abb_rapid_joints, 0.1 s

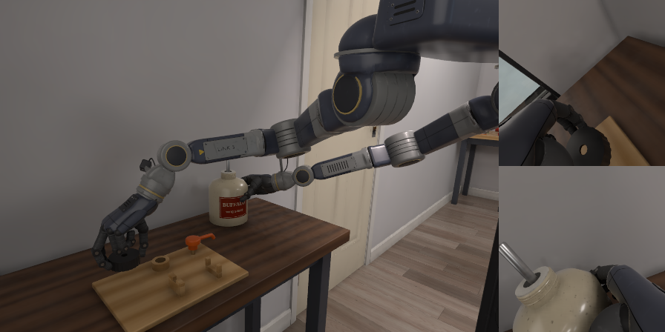R joints -15 59 -82 36 74 1 66, 591 280 90, -5 91 -41, 100 5 0, 96, tips 15 -20 119, 21 113 120, 4 112 123, -12 110 120, -28 103 103. L joints 3 67 94 88 -78 -49 18, 314 617 75, 0 0 -100, 28 -96 0, 55, tips 15 -12 124, 23 -83 126, 6 -82 126, -10 -40 61, -21 -40 54. Torso joints 575. Base. Camera -332 590 415, 91 -36 -23, -36 -93 1
T_ROB_R: MoveAbsJ [-15.4,59.0,-82.1,35.9,74.1,1.4,66.0], vmax, fine, tool0;
T_ROB_R: g_MoveTo 96.0;
T_ROB_R: Set_thumb [15.1,-19.9,119.1];
T_ROB_R: Set_index [20.8,112.9,120.4];
T_ROB_R: Set_middle [4.0,111.9,122.6];
T_ROB_R: Set_ring [-12.5,109.7,119.7];
T_ROB_R: Set_little [-28.3,102.8,103.2];
T_ROB_L: MoveAbsJ [2.9,67.5,94.5,87.8,-77.9,-49.2,18.0], vmax, fine, tool0;
T_ROB_L: g_MoveTo 54.6;
T_ROB_L: Set_thumb [15.3,-12.5,124.3];
T_ROB_L: Set_index [23.4,-82.5,125.7];
T_ROB_L: Set_middle [6.1,-81.6,125.6];
T_ROB_L: Set_ring [-9.6,-39.8,60.8];
T_ROB_L: Set_little [-20.6,-39.9,54.5];
Set_torso [575.3];
Set_base [0.0,0.0,0.0];

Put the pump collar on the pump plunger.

T_ROB_R: MoveAbsJ [-15.9,59.0,-82.1,35.5,74.2,1.7,66.1], vmax, fine, tool0;
T_ROB_R: Set_thumb [14.2,-16.1,120.3];
T_ROB_R: Set_index [21.3,107.3,123.0];
T_ROB_R: Set_middle [4.0,109.0,123.4];
T_ROB_R: Set_ring [-12.5,109.5,119.8];
T_ROB_R: Set_little [-28.3,102.9,103.2];
T_ROB_L: MoveAbsJ [-0.3,72.2,90.8,91.2,-83.4,-54.1,19.3], vmax, fine, tool0;
T_ROB_L: g_MoveTo 40.0;
T_ROB_L: Set_thumb [16.1,-24.6,123.2];
T_ROB_L: Set_index [23.3,-77.7,125.6];
T_ROB_L: Set_middle [6.1,-75.5,124.6];
T_ROB_L: Set_ring [-9.7,-39.9,59.1];
T_ROB_L: Set_little [-20.6,-39.6,52.8];
